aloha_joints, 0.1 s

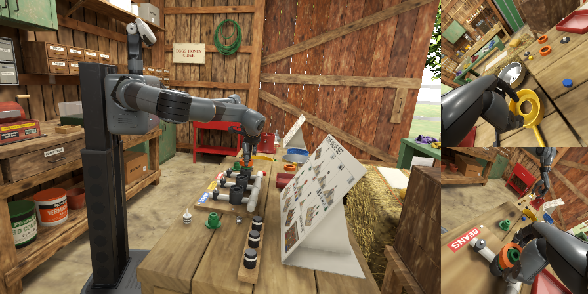R joints 65 64 -68 105 106 -52 -37, 554 -100 99, 0 0 -100, 13 99 0, 51, tips 17 12 124, 27 80 125, 6 80 124, -14 42 57. L joints 23 69 -21 107 60 -63 22, 610 357 129, -1 1 -100, -98 18 1, 16, tips 17 -24 123, 26 -69 124, 6 -44 75, -13 -40 66. Torso joints 664. Base. Camera 412 -1170 431, 2 97 -25, 100 -1 4
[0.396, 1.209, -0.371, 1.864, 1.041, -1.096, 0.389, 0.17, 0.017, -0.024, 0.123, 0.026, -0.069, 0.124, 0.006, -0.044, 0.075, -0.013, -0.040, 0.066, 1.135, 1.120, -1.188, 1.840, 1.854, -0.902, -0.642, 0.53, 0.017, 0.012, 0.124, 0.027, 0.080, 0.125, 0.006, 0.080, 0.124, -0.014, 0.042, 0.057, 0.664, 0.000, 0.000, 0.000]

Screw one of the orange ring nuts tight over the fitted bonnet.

[0.396, 1.210, -0.371, 1.864, 1.041, -1.095, 0.389, 0.17, 0.017, -0.024, 0.124, 0.026, -0.069, 0.124, 0.006, -0.043, 0.074, -0.013, -0.040, 0.066, 1.127, 1.118, -1.191, 1.840, 1.846, -0.894, -0.644, 0.38, 0.018, 0.029, 0.122, 0.026, 0.070, 0.124, 0.006, 0.071, 0.123, -0.013, 0.041, 0.057, 0.664, 0.000, 0.000, 0.000]
